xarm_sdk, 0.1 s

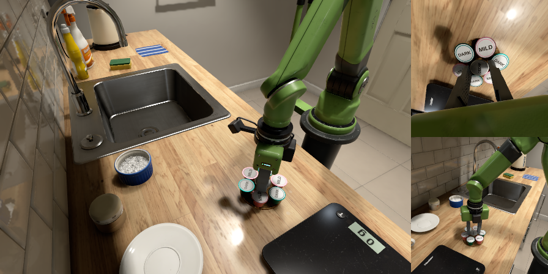R 328 97 37, 0 0 -100, -73 -69 0, 36. Camera 591 347 457, -33 -69 -64, -89 45 -2
arm.set_servo_cartesian([328.5, 96.5, 36.7, 180.0, 0.0, -46.8])
arm.set_gripper_position(294)

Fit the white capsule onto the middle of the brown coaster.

arm.set_servo_cartesian([328.3, 96.7, 35.8, 179.9, 0.0, -46.7])
arm.set_gripper_position(255)
